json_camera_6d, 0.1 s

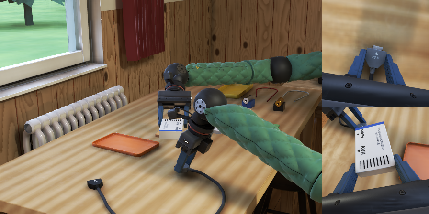R 39 52 1439, -7 78 -62, -100 -1 10, 70. L 63 165 1259, -32 82 47, 55 -24 80, 37. Camera 539, -2 -96 -28
{"right": {"position": [0.039, 0.052, 1.439], "rotation": [-0.070, -0.621, -0.781, -0.995, -0.012, 0.099], "gripper": 0.070}, "left": {"position": [0.063, 0.165, 1.259], "rotation": [-0.771, -0.514, 0.377, 0.551, -0.241, 0.799], "gripper": 0.037}}

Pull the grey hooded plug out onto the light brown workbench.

{"right": {"position": [0.038, 0.050, 1.440], "rotation": [-0.066, -0.621, -0.781, -0.995, -0.016, 0.096], "gripper": 0.060}, "left": {"position": [0.064, 0.174, 1.262], "rotation": [-0.771, -0.514, 0.376, 0.551, -0.241, 0.799], "gripper": 0.000}}
